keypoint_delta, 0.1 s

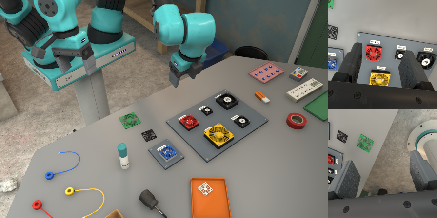R -250 482 661, 11 98 -13, -93 15 34, 80. L 59 545 698, -15 97 20, 81 0 59, 60. Camera 1562, 0 70 71, 100 0 0

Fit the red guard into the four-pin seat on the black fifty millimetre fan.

R500500500 L500496503499500500499500501
